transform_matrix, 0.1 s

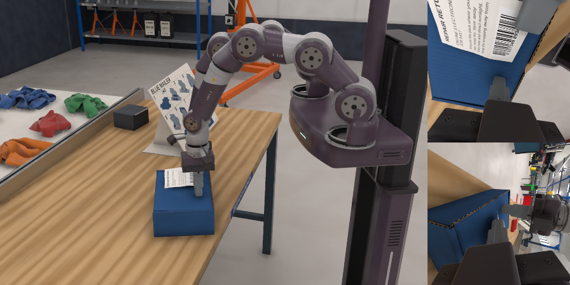R 447 -62 117, 4 92 -39, -16 39 91, 0. L 456 46 98, 0 6 -100, -100 -5 0, 0. Base. Camera 536 1307 821, -9 -91 -41, -99 10 -1
right matrix: -0.987 -0.157 0.041 0.447 -0.023 0.387 0.922 -0.062 -0.160 0.909 -0.386 0.117; gripper: 0.000
left matrix: 0.048 -0.999 -0.003 0.456 -0.997 -0.048 0.057 0.046 -0.057 0.000 -0.998 0.098; gripper: 0.000
base: 0.000 0.000 0.000

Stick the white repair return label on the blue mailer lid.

right matrix: -0.986 -0.159 0.041 0.447 -0.024 0.388 0.921 -0.062 -0.162 0.908 -0.386 0.117
left matrix: 0.053 -0.999 -0.001 0.456 -0.997 -0.053 0.054 0.047 -0.054 -0.002 -0.999 0.118; gripper: 0.001
